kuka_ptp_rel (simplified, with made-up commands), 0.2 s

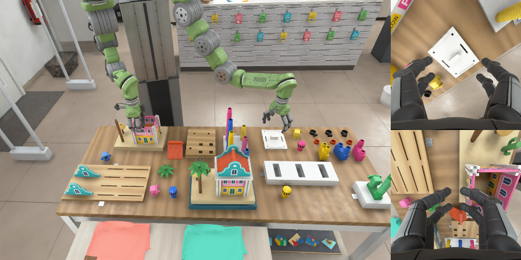R joints -15 -42 64 92 121 145 -29, 359 -129 176, 5 -1 -100, -96 26 -5, 16, tips 18 -16 146, 18 16 146, -18 16 146, -18 -16 147. L joints 45 39 -12 76 133 130 121, 444 566 119, 0 -1 -100, -84 -54 1, 94, tips 18 57 147, 18 -53 147, -18 -53 147, -18 53 147. Torso joints 838. Base. Camera 1311 1 986, -73 12 -68, 20 98 -4

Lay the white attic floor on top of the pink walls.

R: PTP_REL {A1 8.41, A2 7.68, A3 -0.01, A4 -9.69, A5 2.01, A6 -0.62, A7 -7.35}
L: PTP_REL {A1 0.73, A2 -0.07, A3 -0.58, A4 -3.18, A5 3.93, A6 -6.33, A7 -17.35}
L: GRIP(78.8)
L: SET_thumb({thumb_x 0.0, thumb_y -5.0, thumb_z 0.1})
L: SET_index({index_x 0.0, index_y 6.7, index_z 0.0})
L: SET_middle({middle_x 0.0, middle_y 6.7, middle_z 0.0})
L: SET_ring({ring_x 0.0, ring_y -6.7, ring_z 0.0})
